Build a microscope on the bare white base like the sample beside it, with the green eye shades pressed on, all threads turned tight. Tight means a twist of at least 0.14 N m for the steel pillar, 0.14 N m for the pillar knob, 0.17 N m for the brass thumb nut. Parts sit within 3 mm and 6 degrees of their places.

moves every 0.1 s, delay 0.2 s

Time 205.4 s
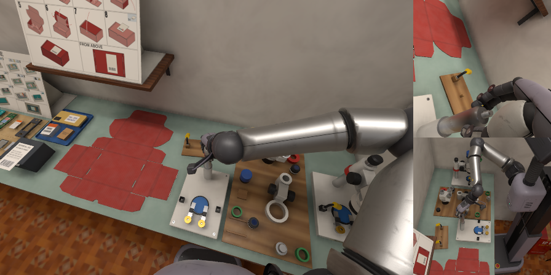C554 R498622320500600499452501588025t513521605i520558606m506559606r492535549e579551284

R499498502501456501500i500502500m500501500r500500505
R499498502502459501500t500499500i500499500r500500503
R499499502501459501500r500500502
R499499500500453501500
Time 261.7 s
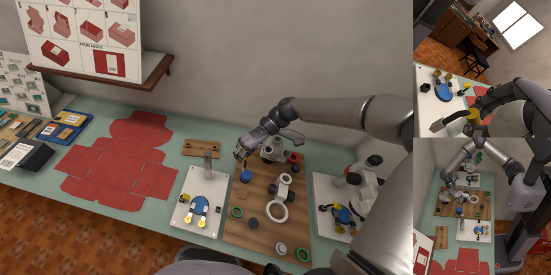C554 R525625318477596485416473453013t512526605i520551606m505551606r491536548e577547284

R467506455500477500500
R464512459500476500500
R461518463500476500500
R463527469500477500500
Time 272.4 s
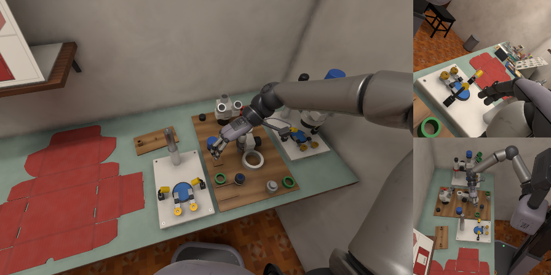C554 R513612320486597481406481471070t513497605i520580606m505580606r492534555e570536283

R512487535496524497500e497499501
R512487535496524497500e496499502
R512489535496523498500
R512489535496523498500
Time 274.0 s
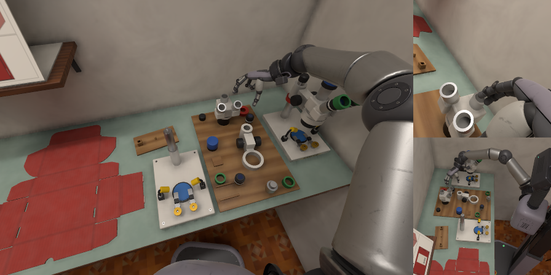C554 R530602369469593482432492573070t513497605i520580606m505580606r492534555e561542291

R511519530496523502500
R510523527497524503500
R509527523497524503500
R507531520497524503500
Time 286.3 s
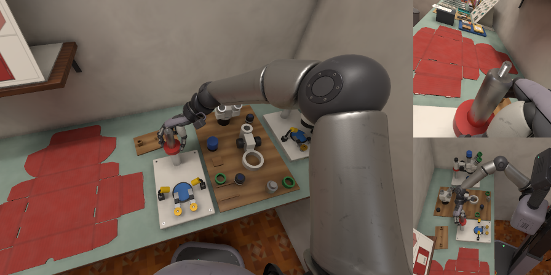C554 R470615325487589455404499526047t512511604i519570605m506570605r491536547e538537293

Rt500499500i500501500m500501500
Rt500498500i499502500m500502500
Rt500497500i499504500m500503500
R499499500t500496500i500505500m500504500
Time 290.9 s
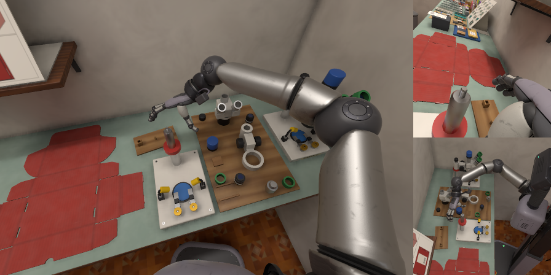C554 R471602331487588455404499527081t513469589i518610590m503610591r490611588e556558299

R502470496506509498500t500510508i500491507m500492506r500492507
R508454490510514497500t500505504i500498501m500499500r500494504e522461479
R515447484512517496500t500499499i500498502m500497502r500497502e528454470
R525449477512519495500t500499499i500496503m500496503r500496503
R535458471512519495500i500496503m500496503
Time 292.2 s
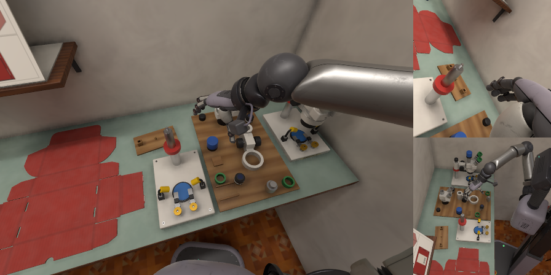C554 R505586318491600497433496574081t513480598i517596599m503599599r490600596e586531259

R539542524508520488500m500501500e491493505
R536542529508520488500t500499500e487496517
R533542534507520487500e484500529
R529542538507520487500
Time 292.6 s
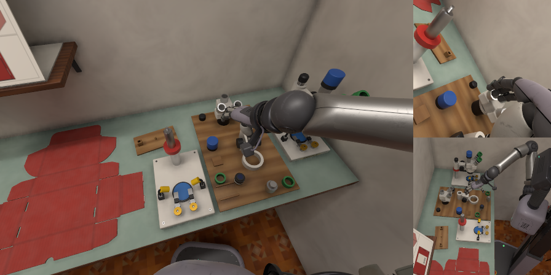C554 R521600324505600508452496587081t513479597i517599598m503600599r490600596e585529259

R525541543506520486500
R521540545506519487500
R516537541504517488500
R511532534503515490500
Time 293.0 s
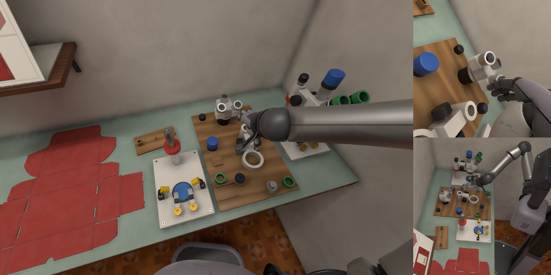C554 R531614337522597511473495596081t513479597i517599598m503600599r490600596e577532273

R505521522502510493500
hold
hold
R499500500501500499500
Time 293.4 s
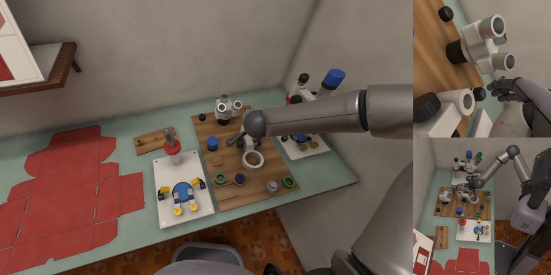C554 R536624348534594510488494599081t513479597i517599598m503600599r490600596e569536283

hold
hold
R499499499
R499505500
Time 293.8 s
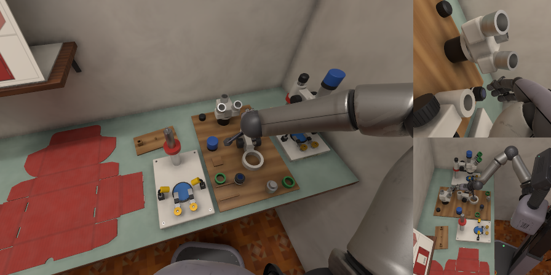C554 R536624349535593511488493599081t513479597i517599598m503600599r490600596e569537284

R499515502
R499524503
R499527502
R499523501
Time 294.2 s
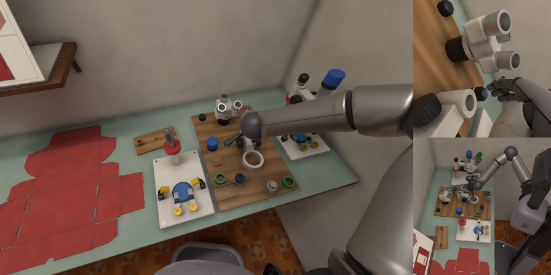C554 R536627349535593511488493599081t513479597i517599598m503600599r490600596e568539286

R499518499
R499512499
hold
hold
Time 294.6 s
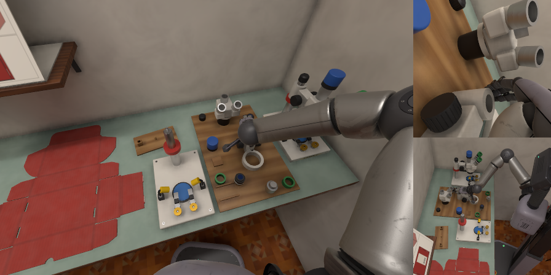C554 R536635349535593510488493599081t513479597i517599598m503600599r490600596e567544289

hold
Rt500505502i500497502m500495503r500495503
hold
Rt500504502i500497502m500495503r500495503
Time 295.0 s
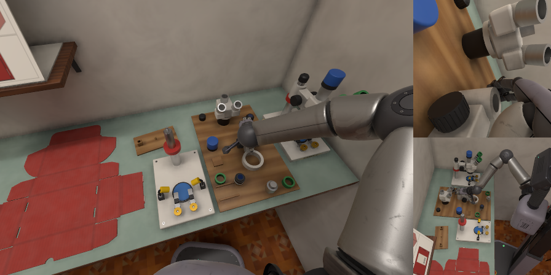C554 R536636349535593511488493599081t513480598i517599598m503599600r490600596e567544289

Ri500502499m500495503r500496503
Rt500501501m500495503r500496503
Rt500501501m500495502r500495503
Rt500502502m500495502r500494502
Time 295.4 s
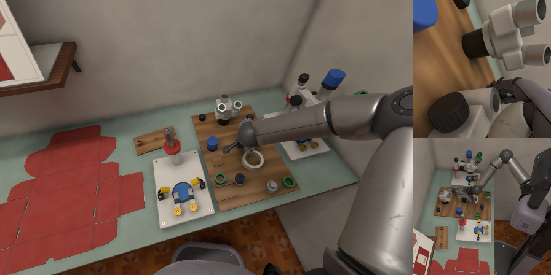C554 R536636349535593511488493599081t513484600i517599598m504593604r490594601e567544289

Rt500503502m500499500r500494501
Rt500504502r500495500
Rt500508502i500496501m500497500r500502500
Rt501520504i500490504m500492501
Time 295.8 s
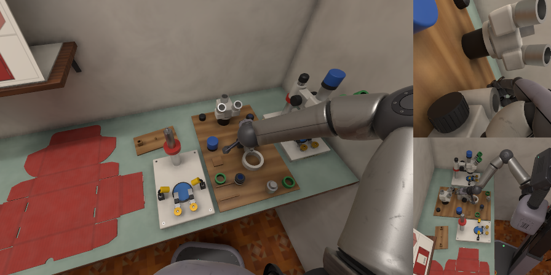C554 R536636349535593511488493599081t512485601i517600598m503592604r490587602e567544289

Rt501531504i500484506m500487502
Rt501532503i500484505m500485502
Ri499486504m500484502
Rr500499500
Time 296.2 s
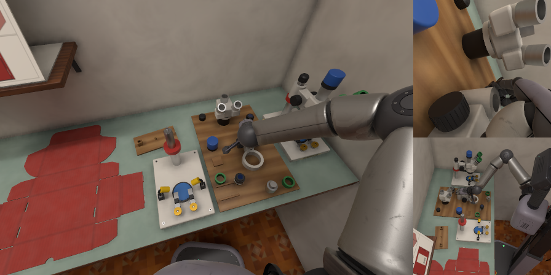C554 R536636349535593510488493599081t512492603i519593601m503591604r490590602e567544289

Rm501483502
hold
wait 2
Ri497488503m502482501r500495501
hold
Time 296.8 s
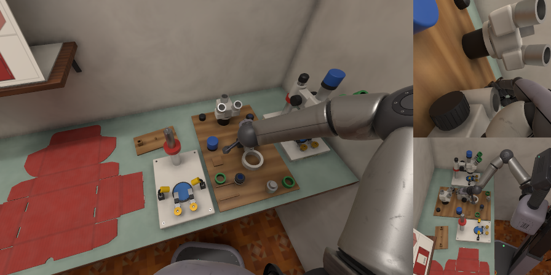C554 R536636349535593510488494599081t513492603i519594600m502593604r490590602e567544289

hold
Rt501528501i497486504m503480502r501498501
hold
hold
Rt500527501i496486504m503479502r501495501
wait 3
R499499501t499526501m503478502r501497501
hold
hold
R499498500
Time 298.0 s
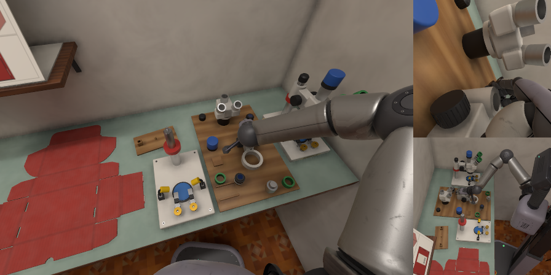C554 R536636349535593510488494599081t513493604i519595600m502593604r489589602e567544289

R499496500t498526501i495486504m504478502r502495501
R499495500
R499492500
R499490499t497525501m504477502r501497501
hold
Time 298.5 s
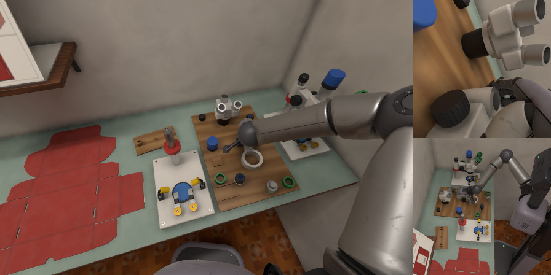C554 R536636349535593510488494599081t514493604i519595600m503593604r489588602e567543288

hold
Rt495525501r502496501
R498496499
Rt494525501i495485504
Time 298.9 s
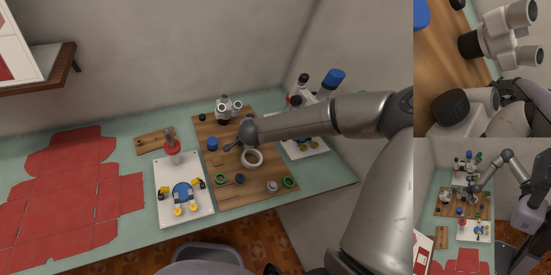C554 R536634349535593511488493599081t515493604i519595600m503593604r489588603e568542288

hold
R498492498
R497483498t493524501i494486504m504477502r502495501
R490473495499499500500
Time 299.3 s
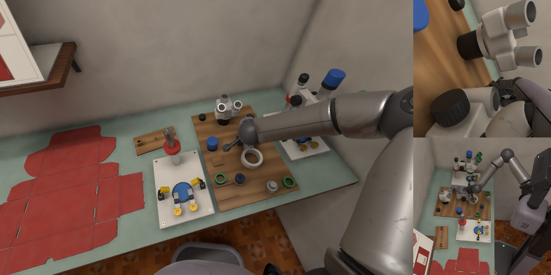C554 R536633349535593511488493599081t514493604i519595600m503593604r490588603e567542288

R480464490500498500500
R469458484e491476488
R461455480500497500500
R456454479
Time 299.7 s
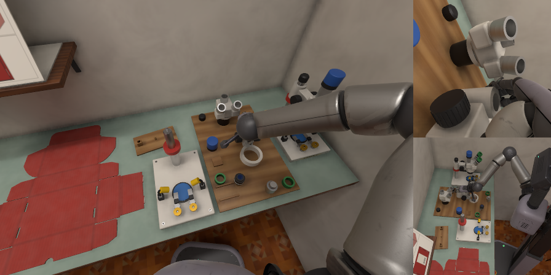C554 R531623347535593511486493599081t513493604i518595600m503593604r490588603e566535284

R454455478499497500500t493524501m505476502r502496501
R453455477499497499500
R452456476500497500500
R452457476500497500500e477481488
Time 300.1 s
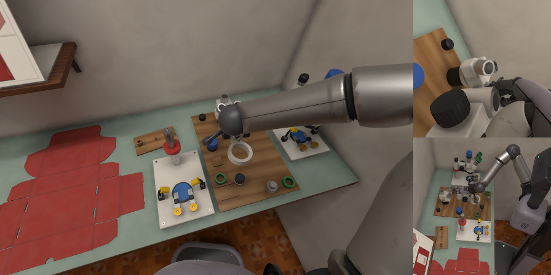C554 R516608340534593512483494598081t513493604i518595600m503593604r490588603e560526280

R451458476500497500500e477484489
R451458476500497500500e476485490
R450459476500497500500
R450461475499497500500
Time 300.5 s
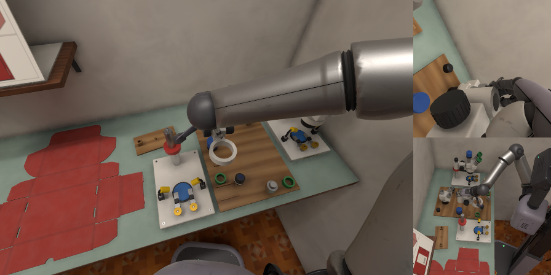C554 R500594332534593514480493598081t512493604i518595600m503593604r490588603e552520276

R449463475499497500500
R449468475500497500500t494523501i494486504m504475502r502495501e468492493
R451474476500497500500
R458486480
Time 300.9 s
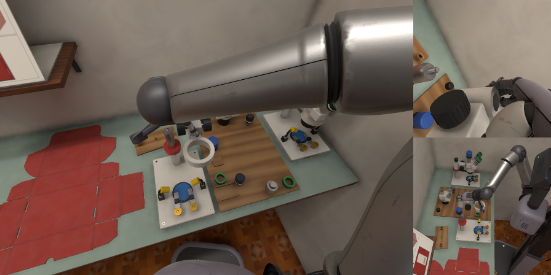C554 R485583325534593514477494597081t512493604i518595600m503593604r490588603e544516273

R471499486
R483506492500499500500
R493506496t495523501i493486503
hold
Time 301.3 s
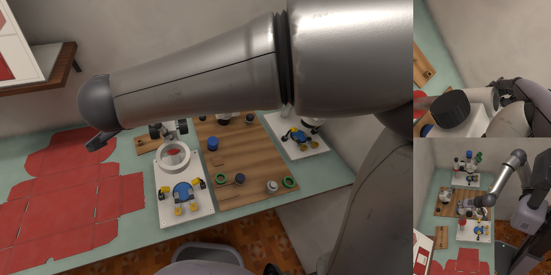C554 R472580318533593515475493597081t512493604i518595600m503593604r490588603e533515271

hold
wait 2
R500499498499499498500
R500500496499498496500t496523501
R500502496
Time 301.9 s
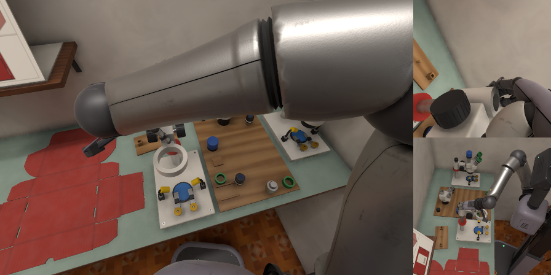C554 R471581318533593515474493596081t512493604i518595600m503593604r490588603e532515271

R500502497
R500504499
R500506499
R499507499
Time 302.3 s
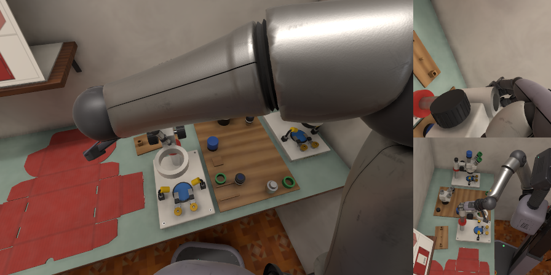C554 R471582317536592515472495596081t513493604i518595600m503593604r490588603e531515271

R499507499
R499507499e498503504
R500506499e499503504
Re500502503
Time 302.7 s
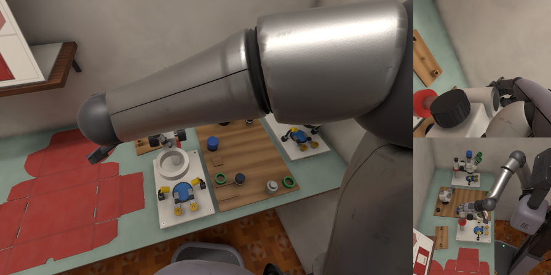C554 R471585317536592515472495596081t513493604i518595600m503593604r490588603e530516272

hold
hold
hold
R499503499
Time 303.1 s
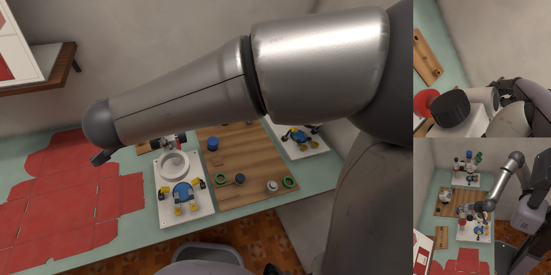C554 R471587317536592515472495596081t513493604i518595600m503593604r490588603e530516273

R499507499
R499511499
R500512499
R500509499t497523501i493487503r502495502
hold
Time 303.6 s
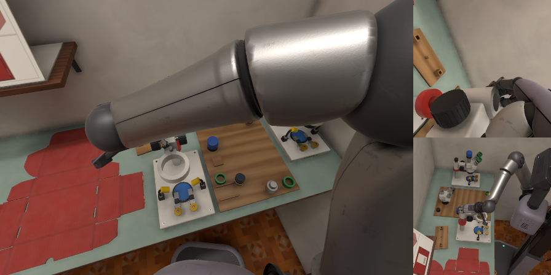C554 R471590317536592515472495596081t513493604i518595600m503593604r490588603e529517273

Rr502493502
hold
R499498499
hold
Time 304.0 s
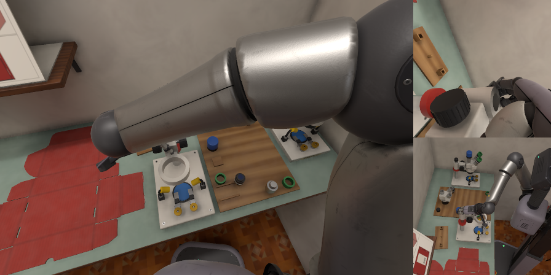C554 R471592317536592515472495596081t514493604i518595599m503593604r490588603e528517274

R499500499
R499504499500499499500
R499508499
R499512499t494523501
R499511499500499500500
hold
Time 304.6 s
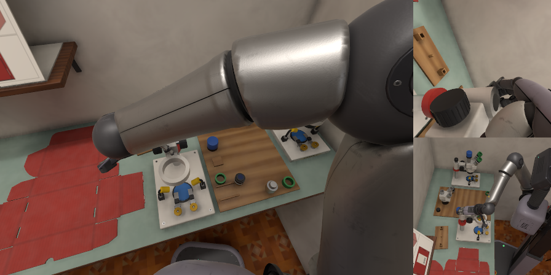C554 R471594317537592516472495596081t514493604i518595599m503593604r490588603e527518274

R500502499
hold
hold
R499498499
